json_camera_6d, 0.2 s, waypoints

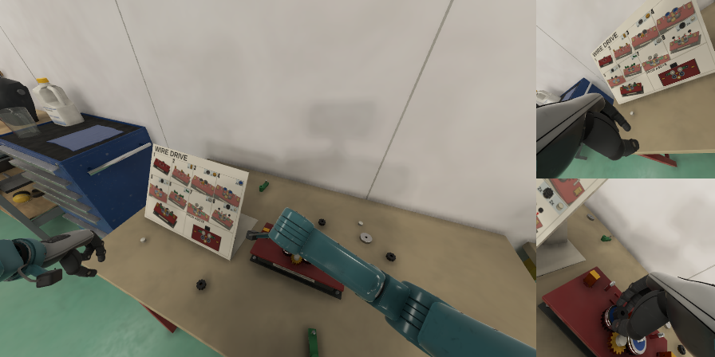R 64 191 568, 0 79 61, 32 -58 75, 21, tips 14 28 124, 25 63 126, 6 64 126. L -408 204 452, 0 79 61, 11 61 -78, 9, tips 15 -30 124, 15 -64 125, 6 -43 74. Base. Camera 600, 0 -79 -61
{"right": {"position": [0.064, 0.191, 0.568], "rotation": [-0.947, -0.192, 0.256, 0.320, -0.577, 0.751], "gripper": 0.021, "thumb": [0.014, 0.028, 0.124], "index": [0.025, 0.063, 0.126], "middle": [0.006, 0.064, 0.126]}, "left": {"position": [-0.408, 0.204, 0.452], "rotation": [0.994, -0.069, 0.088, 0.112, 0.610, -0.785], "gripper": 0.009, "thumb": [0.015, -0.030, 0.124], "index": [0.015, -0.064, 0.125], "middle": [0.006, -0.043, 0.074]}, "base": [0.000, 0.000, 0.000]}

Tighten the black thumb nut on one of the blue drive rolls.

{"right": {"position": [0.064, 0.191, 0.568], "rotation": [-0.955, -0.177, 0.237, 0.295, -0.582, 0.757], "gripper": 0.024, "thumb": [0.014, 0.026, 0.123], "index": [0.025, 0.066, 0.125], "middle": [0.006, 0.065, 0.125]}, "left": {"position": [-0.408, 0.204, 0.452], "rotation": [0.994, -0.069, 0.088, 0.112, 0.610, -0.785], "gripper": 0.009, "thumb": [0.015, -0.030, 0.124], "index": [0.015, -0.064, 0.125], "middle": [0.006, -0.044, 0.074]}, "base": [0.000, 0.000, 0.000]}
